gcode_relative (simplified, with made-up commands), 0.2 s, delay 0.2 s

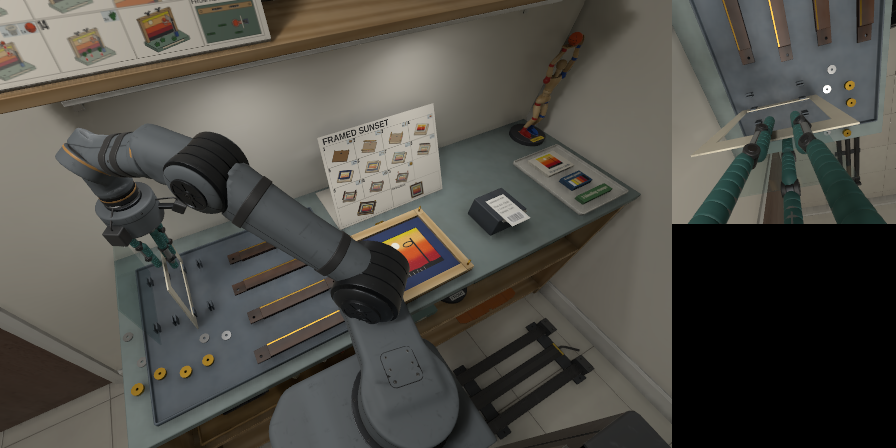R 556 311 196, 0 0 -100, -86 -51 0, 30. Base. Head -26 50. Camera 9 136 826, 58 -28 -77, -43 -90 0

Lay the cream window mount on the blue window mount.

G91 G1 X1.5 Y-0.2 Z0.3
